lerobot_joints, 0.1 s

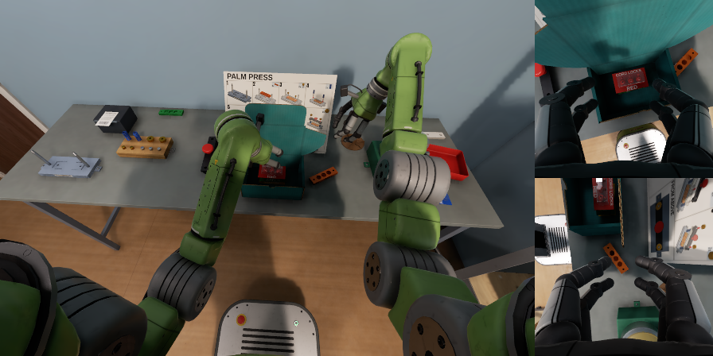R joints 10 40 57 16 83 -150 63, 644 -208 209, 1 34 -94, 100 -4 -1, 31, tips 18 -24 147, 18 24 146, -18 24 147, -18 -24 147. L joints -19 -25 85 68 37 -117 132, 550 43 181, 52 -14 -84, -28 -96 -1, 80, tips 18 48 147, 18 -48 147, -18 -48 147, -18 49 147. Torso joints 612. Base. Head 3 54. Camera 106 3 688, 58 3 -81, 5 -100 0
{"right_j1.pos": 9.6, "right_j2.pos": 39.8, "right_j3.pos": 56.8, "right_j4.pos": 15.9, "right_j5.pos": 83.4, "right_j6.pos": -150.2, "right_j7.pos": 63.4, "right_grip.pos": 25, "right_thumb_x.pos": 18.4, "right_thumb_y.pos": -23.6, "right_thumb_z.pos": 146.5, "right_index_x.pos": 18.4, "right_index_y.pos": 23.5, "right_index_z.pos": 146.4, "right_middle_x.pos": -18.4, "right_middle_y.pos": 23.8, "right_middle_z.pos": 146.6, "right_ring_x.pos": -18.4, "right_ring_y.pos": -23.6, "right_ring_z.pos": 146.5, "left_j1.pos": -19.3, "left_j2.pos": -24.6, "left_j3.pos": 84.8, "left_j4.pos": 68.0, "left_j5.pos": 37.1, "left_j6.pos": -117.2, "left_j7.pos": 131.7, "left_grip.pos": 63, "left_thumb_x.pos": 18.4, "left_thumb_y.pos": 47.5, "left_thumb_z.pos": 146.8, "left_index_x.pos": 18.4, "left_index_y.pos": -48.1, "left_index_z.pos": 146.9, "left_middle_x.pos": -18.4, "left_middle_y.pos": -48.3, "left_middle_z.pos": 147.1, "left_ring_x.pos": -18.4, "left_ring_y.pos": 49.0, "left_ring_z.pos": 146.9, "t1.pos": 611.8, "forward.pos": 0.0, "left.pos": 0.0, "turn_left.pos": 0.0, "pan.pos": 3.0, "tilt.pos": 54.4}

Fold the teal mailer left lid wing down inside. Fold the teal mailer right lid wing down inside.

{"right_j1.pos": 9.6, "right_j2.pos": 39.8, "right_j3.pos": 56.7, "right_j4.pos": 15.9, "right_j5.pos": 83.4, "right_j6.pos": -150.2, "right_j7.pos": 63.4, "right_grip.pos": 25, "right_thumb_x.pos": 18.4, "right_thumb_y.pos": -23.9, "right_thumb_z.pos": 146.6, "right_index_x.pos": 18.4, "right_index_y.pos": 23.8, "right_index_z.pos": 146.4, "right_middle_x.pos": -18.4, "right_middle_y.pos": 24.2, "right_middle_z.pos": 146.6, "right_ring_x.pos": -18.4, "right_ring_y.pos": -23.9, "right_ring_z.pos": 146.6, "left_j1.pos": -12.3, "left_j2.pos": -22.0, "left_j3.pos": 85.3, "left_j4.pos": 67.5, "left_j5.pos": 46.3, "left_j6.pos": -122.5, "left_j7.pos": 125.1, "left_grip.pos": 48, "left_thumb_x.pos": 18.4, "left_thumb_y.pos": 38.3, "left_thumb_z.pos": 146.8, "left_index_x.pos": 18.4, "left_index_y.pos": -37.1, "left_index_z.pos": 146.9, "left_middle_x.pos": -18.4, "left_middle_y.pos": -37.3, "left_middle_z.pos": 147.1, "left_ring_x.pos": -18.4, "left_ring_y.pos": 38.0, "left_ring_z.pos": 146.9, "t1.pos": 612.2, "forward.pos": -0.1, "left.pos": 0.0, "turn_left.pos": 0.0, "pan.pos": 2.9, "tilt.pos": 54.4}
